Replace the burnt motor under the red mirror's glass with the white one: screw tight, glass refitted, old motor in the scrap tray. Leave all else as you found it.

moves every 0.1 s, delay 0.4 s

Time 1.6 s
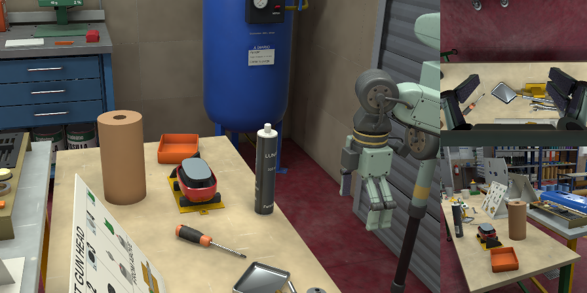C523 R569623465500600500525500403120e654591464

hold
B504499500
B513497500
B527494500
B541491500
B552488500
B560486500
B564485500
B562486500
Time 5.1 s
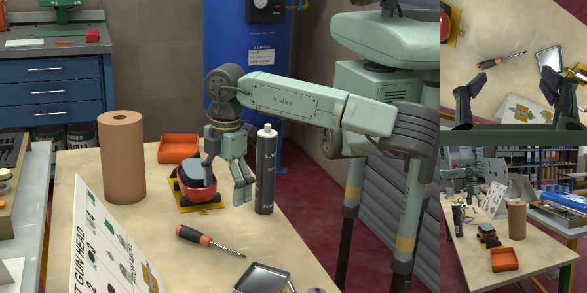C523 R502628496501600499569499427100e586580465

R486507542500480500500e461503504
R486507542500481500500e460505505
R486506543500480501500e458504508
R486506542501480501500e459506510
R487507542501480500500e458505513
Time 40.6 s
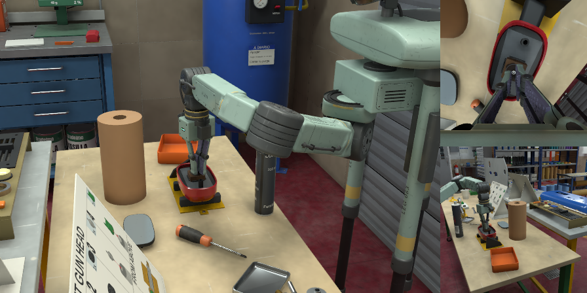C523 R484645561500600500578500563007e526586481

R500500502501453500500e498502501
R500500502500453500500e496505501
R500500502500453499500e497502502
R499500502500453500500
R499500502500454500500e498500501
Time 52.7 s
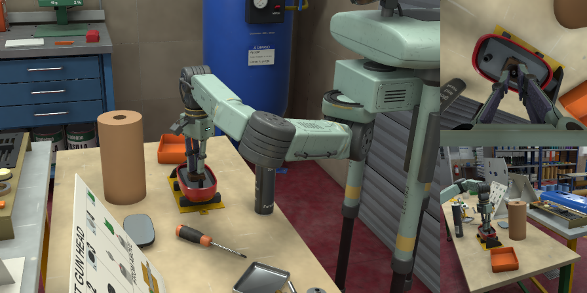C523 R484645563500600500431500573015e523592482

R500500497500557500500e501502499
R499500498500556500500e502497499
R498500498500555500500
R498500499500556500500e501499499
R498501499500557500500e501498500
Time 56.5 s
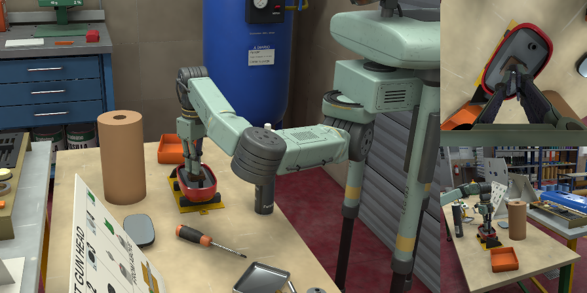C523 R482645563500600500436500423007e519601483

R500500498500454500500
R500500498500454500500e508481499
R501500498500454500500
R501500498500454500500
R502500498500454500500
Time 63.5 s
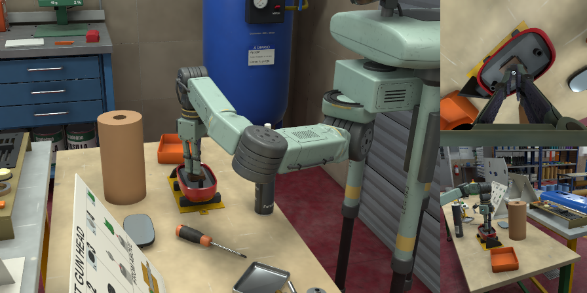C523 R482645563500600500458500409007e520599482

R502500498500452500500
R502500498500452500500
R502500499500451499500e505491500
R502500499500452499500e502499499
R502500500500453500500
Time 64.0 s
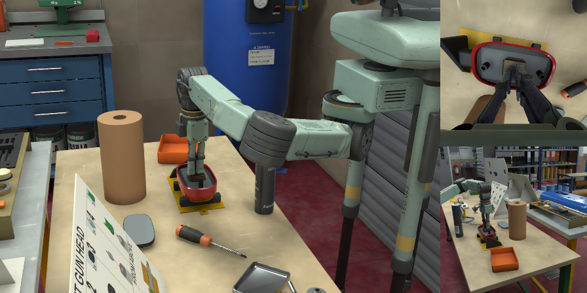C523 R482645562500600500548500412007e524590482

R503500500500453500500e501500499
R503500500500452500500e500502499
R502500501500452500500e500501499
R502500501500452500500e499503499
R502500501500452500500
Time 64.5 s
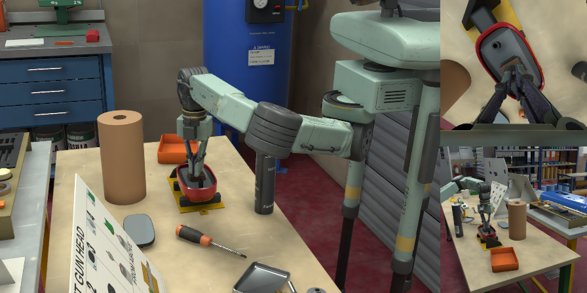C523 R483645561500600500598500478007e526585482

R502500502500451500500e500499500
R501500502500452500500e499501500
R501500502501452500500e499500501
R501500502500452500500e498503500
R500500502500451500500
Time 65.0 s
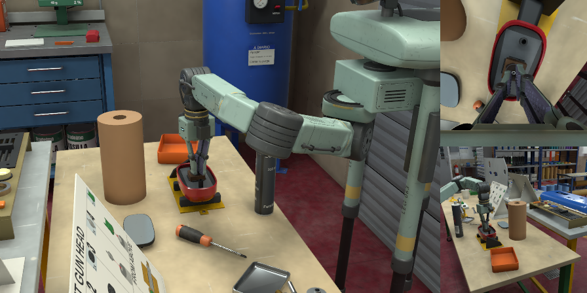C523 R484645561500600500581500559007e526586482

R500499502500451500500e497503501
R500499502500452500500e498502501
R499499502500451500500e498502501
R499499502500452500500e498501501
R499499502500452500500
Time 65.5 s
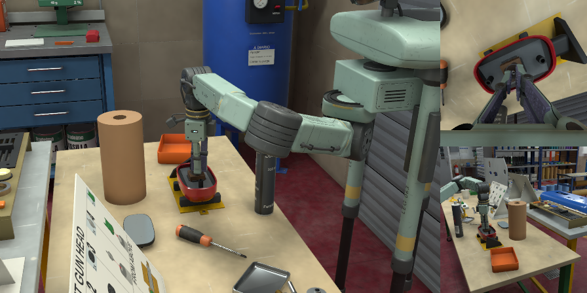C523 R485645562500600500508500600007e526585482

R498498501500455500500e500495502
R499498501500470500500
R500498500500488500500
hold
hold
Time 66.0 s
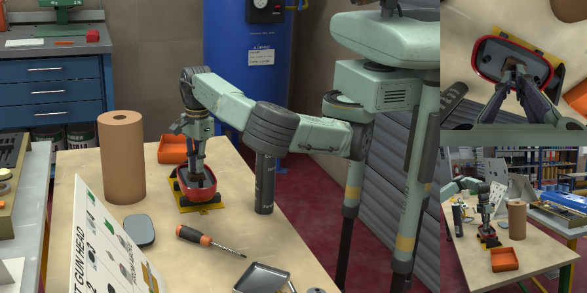C523 R484645563500600500431500572007e525585483

R500499499500507500508e498506499
R500500499500515500500
R500501499500524500500
R501501499500532500500
R501500499500541500500
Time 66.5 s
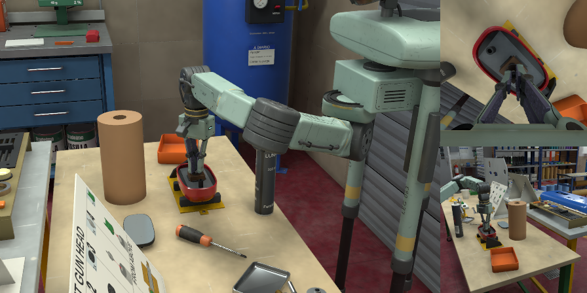C523 R484645564500600500414500551007e525585483

R501500498500550500500
R501500498500554500500
R501501498500555500500e494522498
R500501498500555500500
R499500498500554500500e500505498
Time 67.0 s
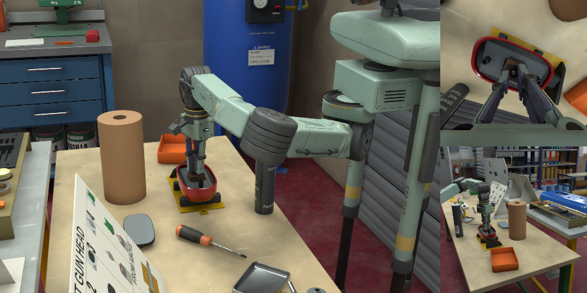C523 R484645563500600500446500584015e523590482

R499500498500555500500
R499500498500554500500e501500499
R499500499500554500500e501496500
R498500499500554500500
R498500500500554500500e501498499
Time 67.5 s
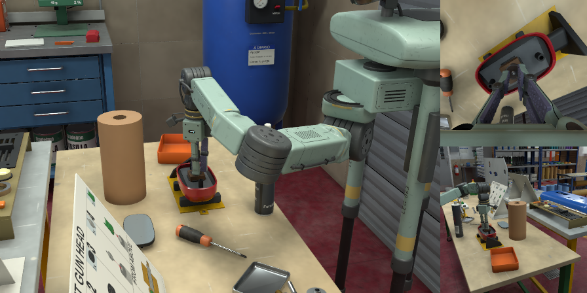C523 R484645562500600500538500593015e521599481

R498501500500554500500e501496500
R498500499500555500500
R498499500500554500500e499502500
R497500501500554500500e500498500
R498500501500555500500
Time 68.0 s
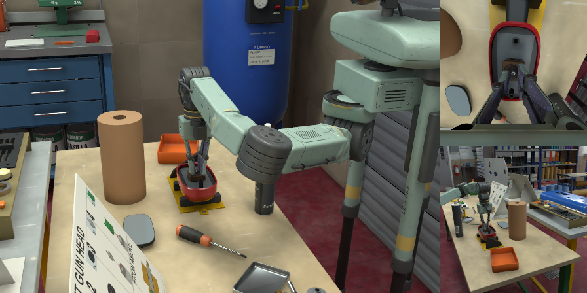C523 R483645562500600500597500523015e521599481

R499500502500554500500e499497501
R499500502500555500500e500497500
R499500502500554500500
R499500502500554500500e499499501
R499500502500554500500e500496501
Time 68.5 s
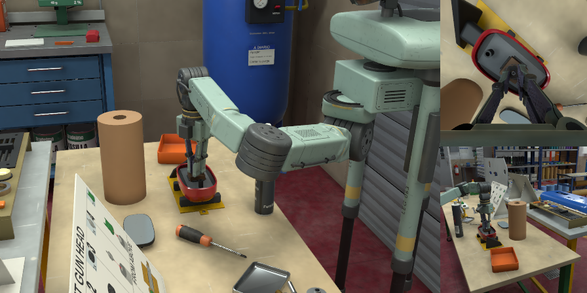C523 R482645562500600500574500433015e521599481

R501500502500554500500
R501500502500546500500
R500500502500538500500
R500500501500526500500
R500500501500516500491
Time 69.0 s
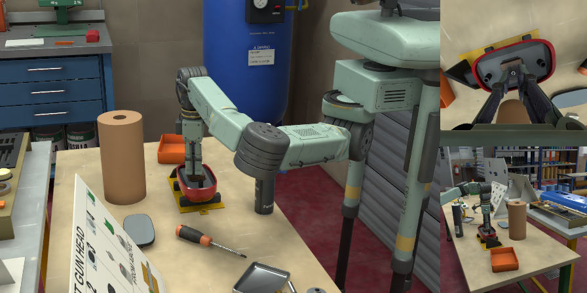C523 R482645563500600500487500401015e520598482

R500501500500507500500
hold
R500500500500493500500
R500500499500483500500
R499500499500469500500
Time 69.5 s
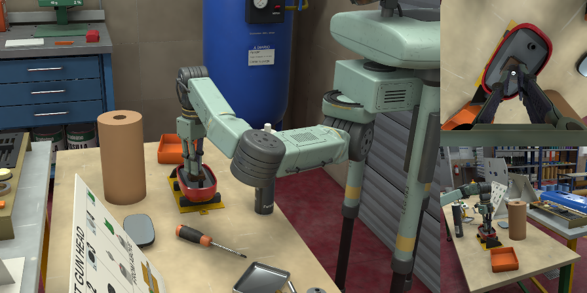C523 R482645563500600500434500425015e518602483

R499500498500458500500
R499500498500454500500
R500500498500453500500
R500500498500451500500
R501500498500451500500
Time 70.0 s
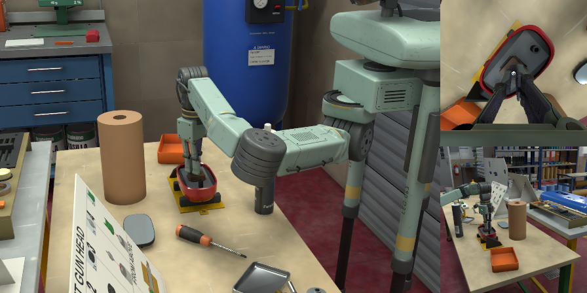C523 R482645563500600500451500413008e519601482

R501500498500451500500
R501500498500452500500
R502500498500451500500
R502500499500453500500
R502500499500453500500e504492500
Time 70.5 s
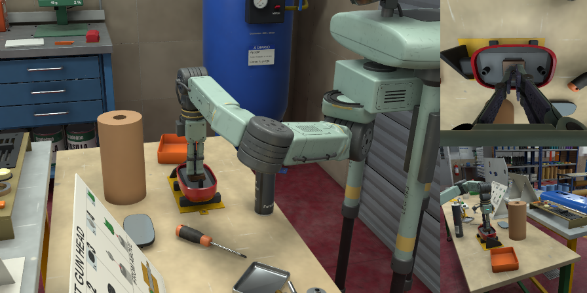C523 R482645562500600500533500406007e522593482

R502500499500452499500e502497500
R502500500500452499500e501500499
R502500500500452500500e500503499
R502500501500452500500
R502500501500451500500e501498500
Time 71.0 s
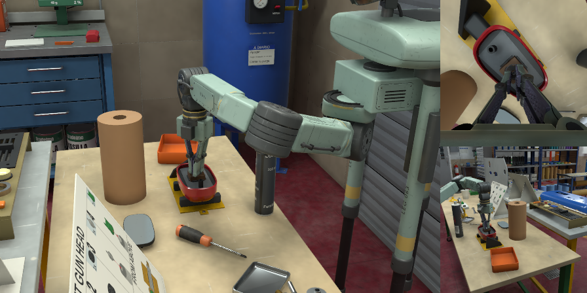C523 R482645561500600500589500454007e526586482

R502500501500452500500e500500500
R502500501500452500500e500500500
R502500502500451500500e498503500
R501500502500451500500
R501500502500451500500e497503500
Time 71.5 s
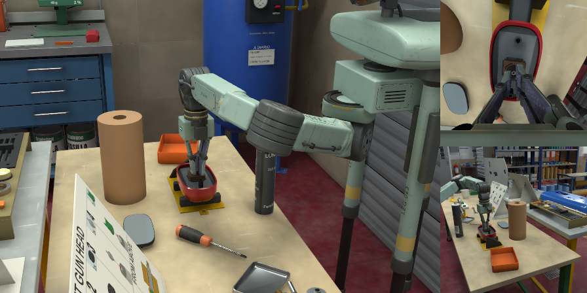C523 R484645561500600500589500545007e526585482

R501499502500452500500e498503500
R500499502500452500500e498502501
R500499502500451500500e497502501
R499499502500452500500
R499498502500451500500e499498501
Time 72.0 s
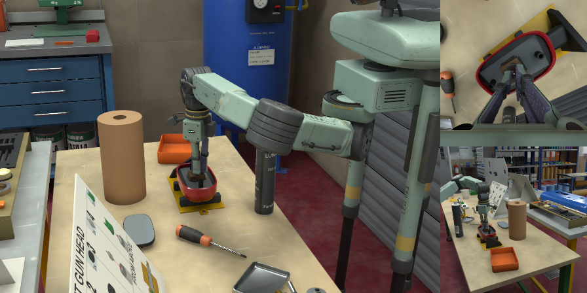C523 R484645562500600500533500595007e526585482

R499498502500453500500e498500501
R499498501500455500500
R499498501500471500500
hold
R500498500500498500500
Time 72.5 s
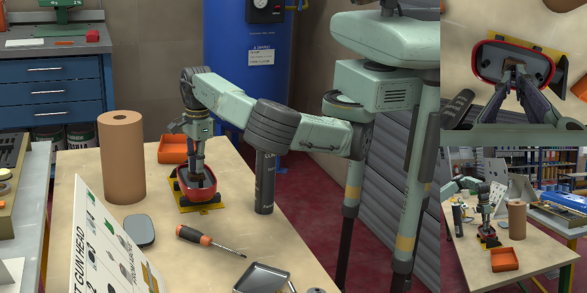C523 R484645563500600500450500587007e525585483

hold
hold
R500499500500507500508
R501499499500515500500
R501500499500524500500
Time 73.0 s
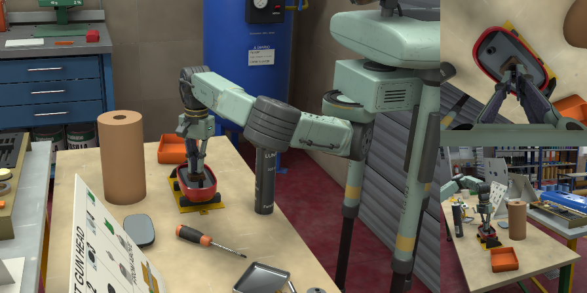C523 R484645564500600500414500551007e525584483

R501501499500532500500e496516496
R500501499500542500500
R501501498500549500500
R501500498500553500500
R500500498500554500500
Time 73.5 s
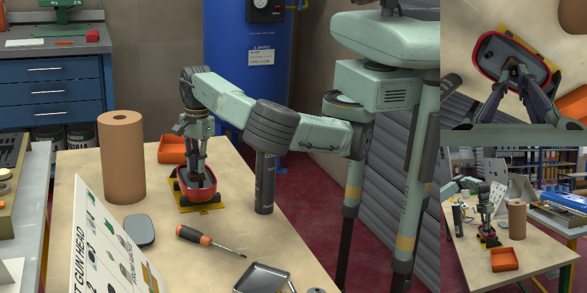C523 R484645563500600500429500570015e525585483

R500500498500555500500
R499500498500553500500e498509499
R499500498500555500500e500503499
R499501498500554500500
R499501498500555500500e502498499
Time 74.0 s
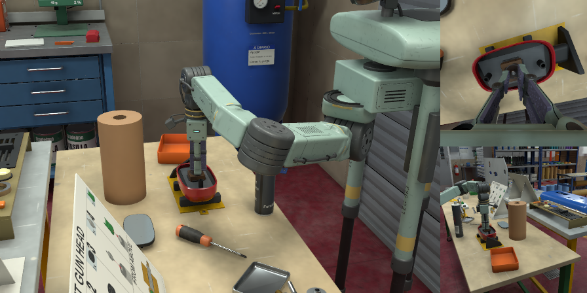C523 R484645563500600500501500600015e522595481

R498500499500554500500
R498499499500554500500e498504500
R498500500500555500500e500499500
R498500500500555500500e500497500
R498500500500554500500e499500501
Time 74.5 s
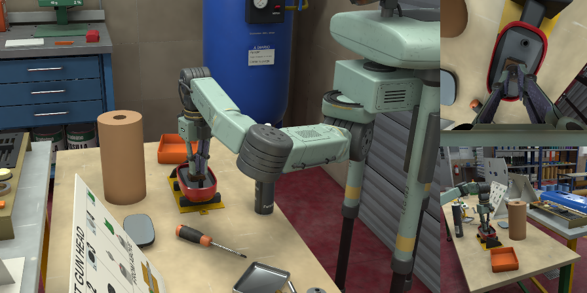C523 R484645561500600500587500550015e522598481

R498500501500554500500e500496501
R498501501500555500500
R499499502500555500500e497504501
R499500502500554500500e499499501
R499500502500554500500
